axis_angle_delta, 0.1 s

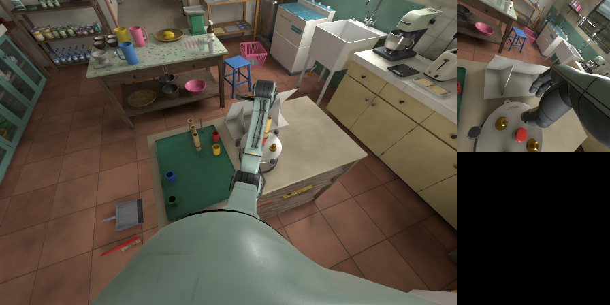R 731 -265 1058, 1 0 -100, 89 -46 1, 51, tips 19 21 149, 31 91 150, 8 91 150, -13 48 80. Base. Head -9 54. Camera 102 -12 1653, 58 -10 -81, -16 -99 0

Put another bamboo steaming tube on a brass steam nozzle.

position: 0.7 5.1 -1.2; rotation: 0.07 0.46 -0.89 1.1; gripper: 5.1; thumb: 0.0 -0.1 0.0; index: 0.0 -0.1 0.0; middle: 0.0 -0.1 0.0; ring: 0.0 0.0 0.0
base: 0.0 0.0 0.0
head: 0.1 0.0
